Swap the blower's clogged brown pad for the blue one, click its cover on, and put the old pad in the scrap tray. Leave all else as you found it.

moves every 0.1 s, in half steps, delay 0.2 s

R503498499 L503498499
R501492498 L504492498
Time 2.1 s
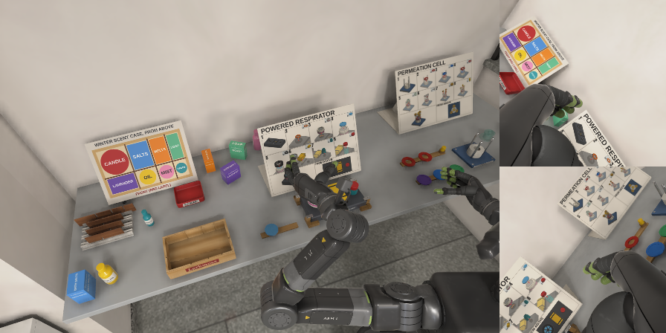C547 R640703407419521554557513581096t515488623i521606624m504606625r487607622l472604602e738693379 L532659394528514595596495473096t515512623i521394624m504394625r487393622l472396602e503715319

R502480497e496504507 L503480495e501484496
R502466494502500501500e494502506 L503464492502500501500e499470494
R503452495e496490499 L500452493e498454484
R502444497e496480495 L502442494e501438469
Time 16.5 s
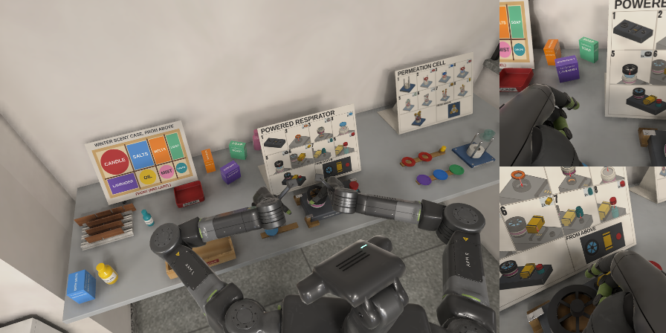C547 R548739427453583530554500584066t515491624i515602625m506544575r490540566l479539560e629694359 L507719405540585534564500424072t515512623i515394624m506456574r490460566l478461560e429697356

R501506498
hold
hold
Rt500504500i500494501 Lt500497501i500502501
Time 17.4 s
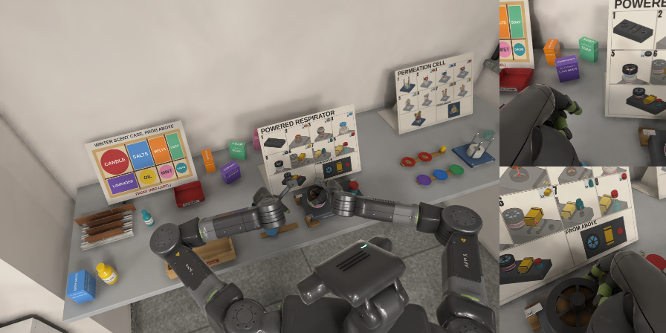C547 R548742427453583530554500584049t516503623i515590621m506544575r490540566l479539560e629696359 L507719405540585534564500424053t515500625i515408626m506456574r490460566l478461560e429697356

Rt500511504i501484501m500500497r500500497l500500498 Lt500489486i500510485
Rt501519503i502476498 Lt501487494i500508499m500500499r500500499l501500499
Rt501523501i502476498m500500497r500500497l501500497 Lt500500498i500499498m500501500r499500500l501500500
Rt500524499i502477497m500500497r500500497 Lt499500497i500501498r500500501
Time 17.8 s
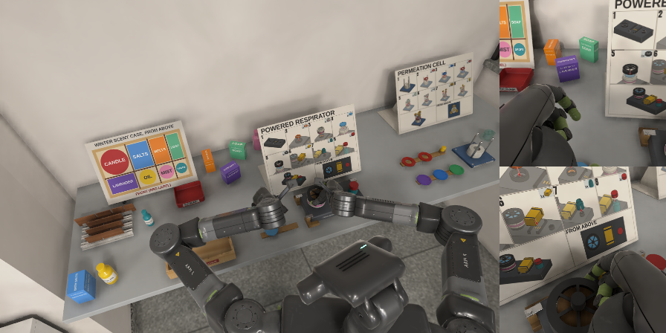C547 R548741427453583530554500584048t516503624i515589623m506544572r490540564l479539558e629696359 L507719405540585534565500424033t516486614i515420615m506456574r490460566l479461560e429697356

Rm500500497r500500497l501501497 Lt500490494i501511494m500500499r500500499l500499499
Rm500500497r500500497 Lt500501498i500499497m500499500r501500500l500499500
Rm500500497r500500497l500500498 Lt500499500i500502499r500500499
Rm500500497r500501497l500500498 Lt500492499i501509497m500500498r500499498l500500498
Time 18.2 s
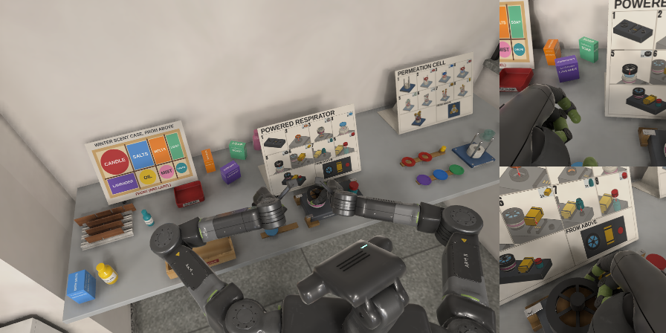C547 R548741427453583530554501584047t516504624i515589623m506544569r490540561l479539555e629696359 L507719405540585534564500424024t515480611i516426612m506457573r490460566l479461559e429697356

Lt500501500i500500499m500501500r499500500l500501500
R501494498m500500497l500501498 Lt501496499i501503498m500500498r500500499l500500499
R501490498r499501498 Lt500507498i499492499m500500502r500500502l500500501
R501480498 Lt500506498i499494500
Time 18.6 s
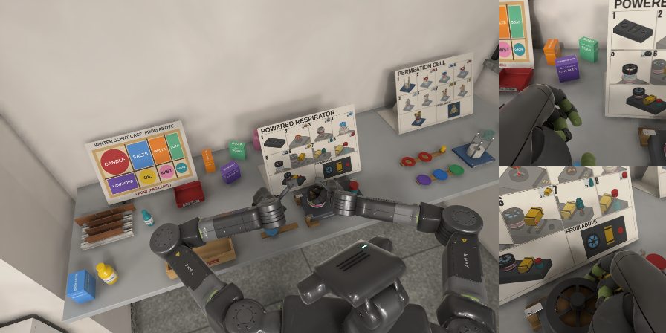C547 R548741427453583530554501584047t516504624i515589623m506544565r491541558l479540553e629696359 L507719405540585534564500424023t515480611i516427610m506457573r490460565l479461559e429697356

R502472497m500501499r499501499l500501499 Li499494500
R504464498
R508460498500502500500
R522458503500504500500r500502499l500501500
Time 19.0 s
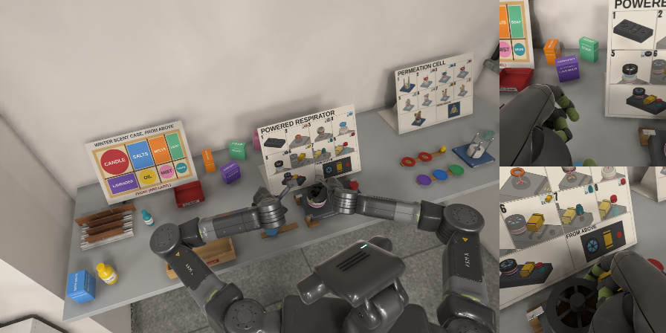C547 R548737427453583530554500584047t515504624i515588623m506545563r490542556l478541551e629693360 L507719405540585534564500424032t516486609i515421610m506457574r490460566l478461559e429697356

R542462509500508500500
R568474517500514500500
R590486524500520500500 L504498498
R605496527500524500500 L513498502500502500500
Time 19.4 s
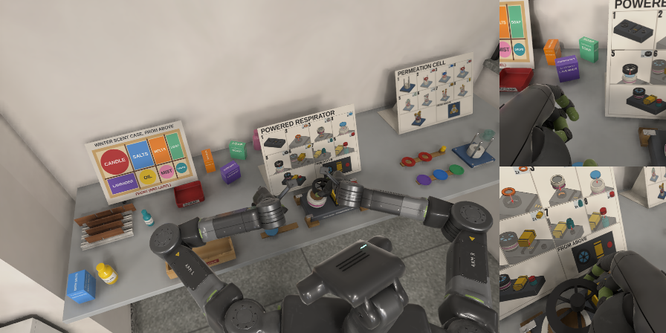C547 R555730430455583533559500581047t515504624i515588623m506545563r490543555l478542551e633689358 L506719405540585534564500424033t516486609i515421610m506457574r490460566l478461559e429697356

R611500528500524500500 L527502511500504500500
R610502530500524500500 L549506523500510500500
R611504531500524500500 L570512532499514497500
R611504531500524500500 L583516541499518497500
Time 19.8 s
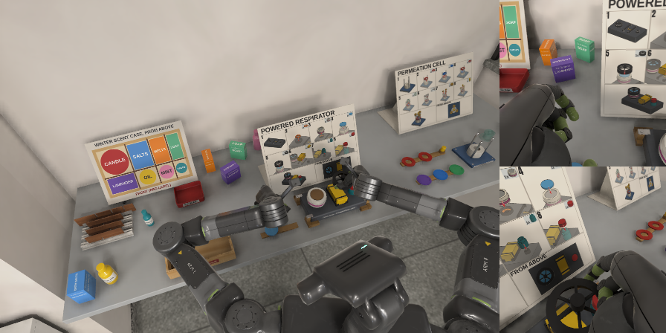C547 R577730436461583540572500570047t515504624i515588623m506545563r490543555l478542551e642689352 L512720408541585532562500421033t516486609i515421610m506457574r490460566l478461559e433698359

R610504530502524501500 L587516543501518498500e559510537
R605506527503524499500 L588518544501518498500e562508537
R597516524501522498500 L587518543502518497500e563510532
R580538520500516500500 L575522538502516497500e554514524
